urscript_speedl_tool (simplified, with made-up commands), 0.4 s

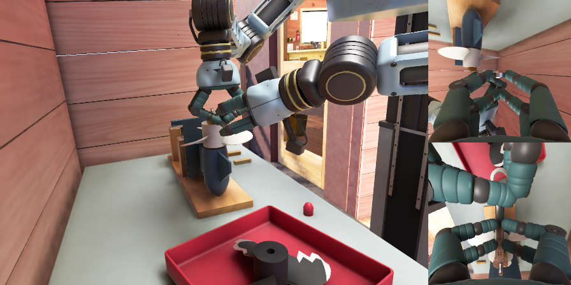R 4 143 589, 0 100 0, -98 0 -21, 4, tips 19 -10 107, 19 10 108, -19 10 108, -19 -10 108. L 16 113 518, -69 38 61, -66 0 -75, 14, tips 19 14 129, 19 -16 131, -19 -5 130, -19 5 130. Base. Camera 355, -2 29 96, 100 7 0

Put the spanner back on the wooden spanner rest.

right: speedl(in_tool([0.001, 0.008, -0.001, 0.00, -0.01, 0.09]), a=5)
right: rq_move(255)
right: set_thumb([0.000, 0.000, 0.000])
right: set_index([0.000, 0.000, 0.000])
right: set_middle([0.000, 0.000, 0.000])
right: set_ring([0.000, 0.000, 0.000])
left: speedl(in_tool([-0.005, 0.013, 0.012, 0.10, -0.01, 0.04]), a=5)
left: rq_move(255)
left: set_thumb([0.000, 0.002, 0.004])
left: set_index([0.000, 0.000, 0.000])
left: set_middle([0.000, 0.000, 0.000])
left: set_ring([0.000, 0.000, 0.000])
set_base([0.000, 0.000, 0.000])
